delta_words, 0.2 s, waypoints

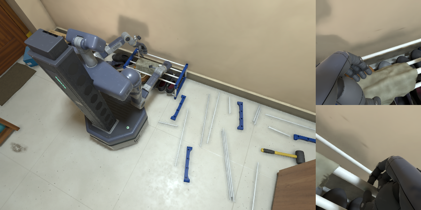R 13 1336 1116, 15 94 32, 42 -35 83, 2, tips 18 34 106, 19 58 107, 6 45 63, -10 43 56, -22 42 51. L -190 1244 1211, 32 84 -45, -42 -30 -86, 46, tips 15 -16 124, 21 -78 126, 4 -77 125, -12 -78 122, -28 -80 109. Base. Camera 1586, -5 88 48, 100 5 0

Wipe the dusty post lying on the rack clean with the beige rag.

R up 1 tipaway 3 close 2t502519490i504481487m500500500r500500500l501499501 L right 0 close 1t500500500i500500500m500500500r500500500l500499500 B500500500
